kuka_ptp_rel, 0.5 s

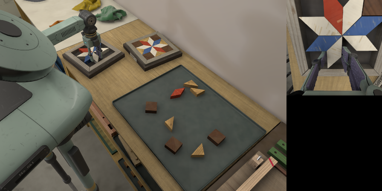R joints -83 105 85 96 75 94 -92, 659 291 49, 0 1 -100, 98 -19 0, 42. Torso joints 609. Base. Camera -35 -512 882, 54 36 -76, 55 -83 -1

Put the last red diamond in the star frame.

PTP_REL {A1 0.11, A2 1.25, A3 -1.30, A4 -0.53, A5 -1.37, A6 1.24, A7 0.46}
GRIP(50.9)
